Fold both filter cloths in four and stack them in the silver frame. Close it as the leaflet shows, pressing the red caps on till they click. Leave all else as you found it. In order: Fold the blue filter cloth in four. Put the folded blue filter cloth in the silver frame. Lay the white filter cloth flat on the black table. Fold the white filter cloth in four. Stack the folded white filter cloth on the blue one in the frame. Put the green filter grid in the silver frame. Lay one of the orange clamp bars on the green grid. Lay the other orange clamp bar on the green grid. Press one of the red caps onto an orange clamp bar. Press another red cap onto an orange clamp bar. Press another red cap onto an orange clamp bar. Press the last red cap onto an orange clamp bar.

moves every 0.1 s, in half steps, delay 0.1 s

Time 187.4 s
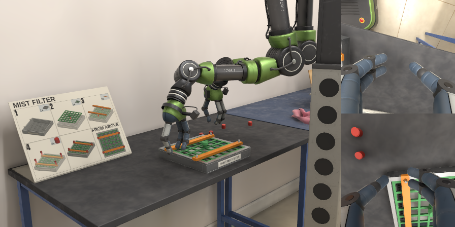C514 R541612684500600499568499426031t500475645i512524646m488524646e636542687 L499602562500600500439500421038t500528646i512473647m488473647e593540599

R503506617
R501516610
R502540598
R501566580
R503564553
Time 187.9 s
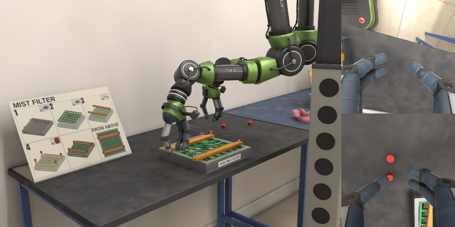C514 R541616709500600499568499426031t500475645i512524646m488524646e637542685 L500602562500600500439500421038t500528646i512473647m488473647e593540599

hold
R502512506
hold
hold
hold
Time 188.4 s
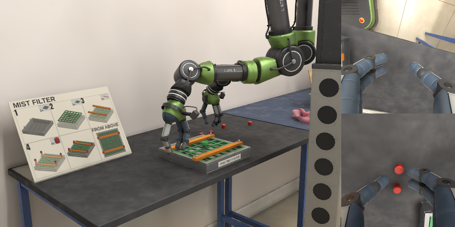C514 R542623714500600500568500426031t500475645i512524646m488524646e635542685 L499602562500600500439500421038t500528646i512473647m488473647e593540599

hold
R501520502496500498500
R499540503491500494500
R499554503489500490500
R499554503490500492500
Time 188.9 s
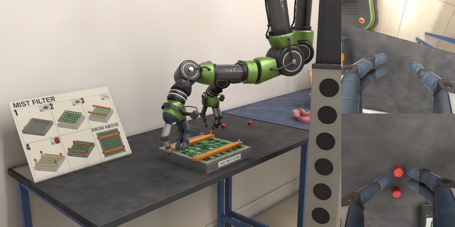C514 R542627714502600497568496426031t500475645i512524646m488524646e633542686 L500602562500600500439500421038t500528646i512473647m488473647e593540599

R501538502494500494500
hold
hold
Rt500504500i500496500m500496500
Rt500505500i500495500m500495500
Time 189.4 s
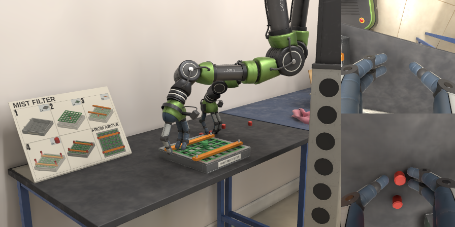C514 R541634714506600493567491427031t500475645i512524646m488524646e627542687 L499602562500600500439500421038t500528646i512473647m488473647e593540599

Rt500505500
Rt500505500i500495500m500495500
Rt500505500i500495500m500495500
Rt500505500i500495500m500495500
Rt500505500i500495500m500495500
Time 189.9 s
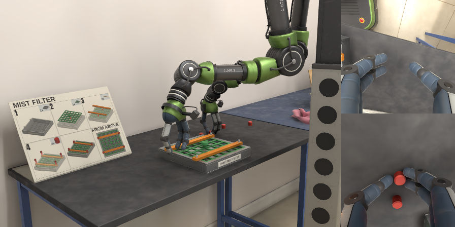C514 R541634714506600494567491427016t500483645i512516647m488517647e627542687 L499602562500600500439500421038t500528646i512473647m488473647e593540599

Rt500505500i500495500m500495500
Rt500500499i500498500m500500499
Rt500509496i500494497m500493497
Rt500518491i500487494m500486494
Rt500524487i500482491m500481492
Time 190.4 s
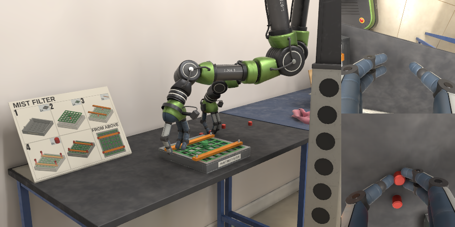C514 R541634714506600494567491427011t500486645i512513646m488514646e627542687 L499602562500600500439500421038t500528646i512473647m488473647e593540599

R502494499t500522488i500483492
R501468497t500521489
R500436493501500502500t500520490
R501406478506500506500
R500394462510500508500
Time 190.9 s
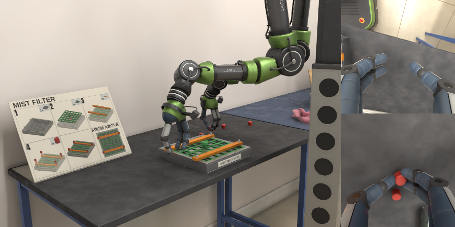C514 R541629714505600494567492427008t500488644i512513646m488514646e629542687 L499602562500600500439500421038t500528646i512473647m488473647e593540599

R498408437510500508500
R494432416507500507500
R492462394
R491484380
R490500379
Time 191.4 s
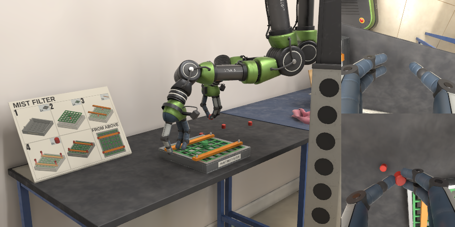C514 R540611696500600500568500426008t500488644i512513646m488514646e637542686 L500602562500600500439500421038t500528646i512473647m488473647e593540599

R490512386498500497500
R491526404494500494500
R494536423490500492500
R497530454491500494500
Rt500519491i500482492m500481492
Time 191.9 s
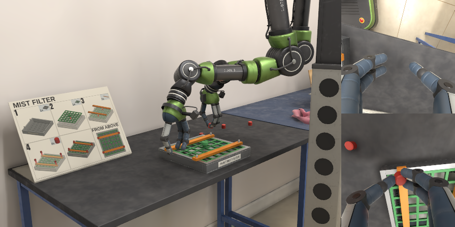C514 R537615674503600497568496426008t500488644i512513646m488514646e630542686 L499602562500600500439500421038t500528646i512473647m488473647e593540599

hold
hold
hold
hold
R502500499
R503506501497500499500
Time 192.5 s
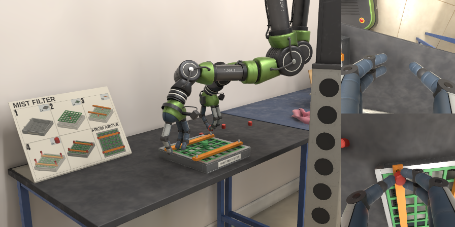C514 R537616673504600496568494427008t500488644i512513646m488514646e628542685 L499602562500600500439500421038t500528646i512473647m488473647e593540599

R501514502
R502518503
R501518502
R503516501
R502514499
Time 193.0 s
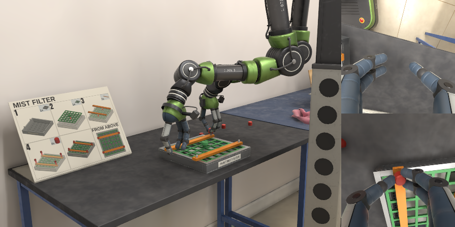C514 R537620673504600495568493427008t500488644i512513646m488514646e628542685 L499602562500600500439500421038t500528646i512473647m488473647e593540599

R502514499
R500512500500500500500
R503514501
R503516501
hold
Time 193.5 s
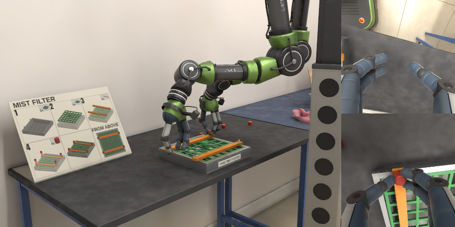C514 R537622673504600495568493427008t500488644i512512646m488514646e627542685 L500602562500600500439500421038t500528646i512473647m488473647e593540599

hold
R503514501t500521490i500484493m500483493
hold
R503514501
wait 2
R503504501
R503494501
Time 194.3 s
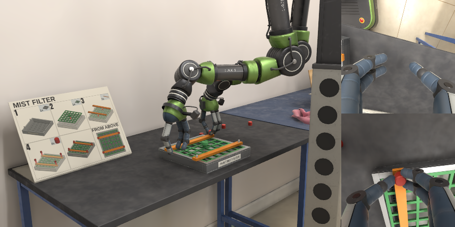C514 R537622673504600495568493427008t500488644i512513645m488514646e627542685 L500602562500600500439500421038t500528646i512473647m488473647e593540599

R503494501
hold
hold
hold
Rt500511495i500491497m500491497 L484496467
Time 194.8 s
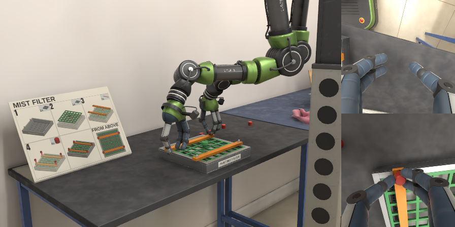C514 R537621673505600495568493427008t500488644i512513645m488514646e627542685 L499602562500600500439500421038t500528646i512473647m488473647e593540599

Rt500501500i500500501m500499500 L461494435
R502496499t500499500i500501500m500501500 L445490409
R503492501t500498500i500503500m500502500 L442492404
R504470507503502501500t500497499i500504499m500503499 L442490404
R507448519504502502500t500492500i500508500m500508500 L443490406
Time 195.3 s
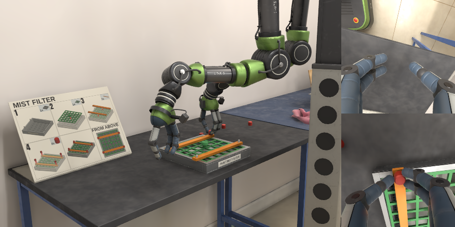C514 R537621673505600495568493427014t500485645i512515646m488517647e627542685 L490601547500600500439500421038t500528646i512473647m488473647e581542597

R519446549508506505500t500491500i500508500m500508499 L445488405
R530460581509510506500t500493501m500506500 L446490407
R537478604509512506500t500496501m500502500 L444490408
R539490615505514504500 L444490408
R540498616503514501500 L443488406
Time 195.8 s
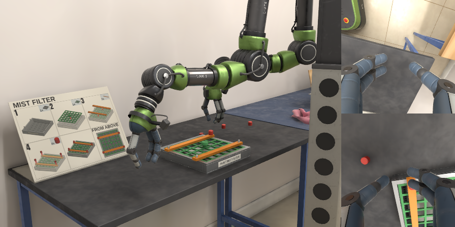C514 R542612688501600500563499422031t500476645i512524646m488524646e636542687 L476600526500600500439501421038t500528646i512473647m488473647e562541587

R540500616500514500500 L446490411
R540500616503512501500 L463492438
R541498618503512501500
R541498618503512501500
R543502617500514500500
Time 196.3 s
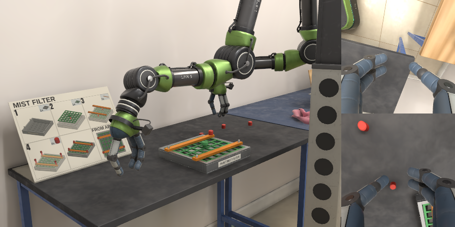C514 R550611714501600500555499416031t500475645i512524646m488524646e644541684 L467598512500600500439500421038t500528646i512473647m488473647e548537576

R541510614500514500500
R537522607503512501500
R529548591503510501500
R524568572
R516558544502504499500
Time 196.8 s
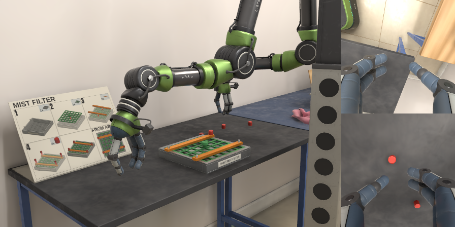C514 R558617737500600499547499412031t500475646i512524646m488524646e641542681 L467598512500600500439500421038t500528646i512473647m488473647e548537576

hold
hold
R503500501
hold
R503500501
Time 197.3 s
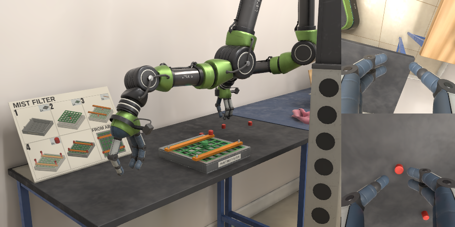C514 R560622741501600500546500411031t500475646i512524646m488524646e638542682 L467598512500600500439500421038t500528646i512473647m488473647e548538576

hold
hold
R504500502 L504496502
hold
R503500501
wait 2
R501514502497500499500
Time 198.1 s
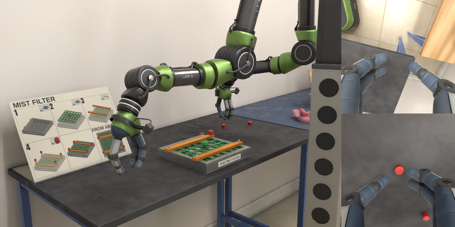C514 R560623741501600500546500411031t500475646i512524646m488524646e638542682 L467598512500600500439500421038t500528646i512473647m488473647e549538576

R501528502494500499500
R501538502492500498500
R501540502492500498500
R501540502491500496500
R500538500492498498500
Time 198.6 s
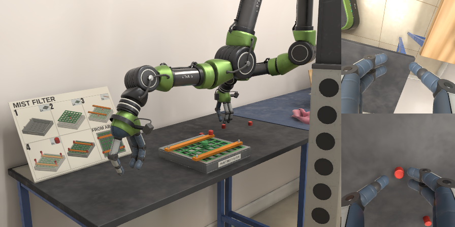C514 R560629742502600496546495411031t500475646i512524646m488524646e635542684 L467598512500600500439500421038t500528646i512473647m488473647e548538576

R502526499
R503512501497500499500
hold
Rt500504500i500497500m500497500
Rt500505500i500496500m500496500
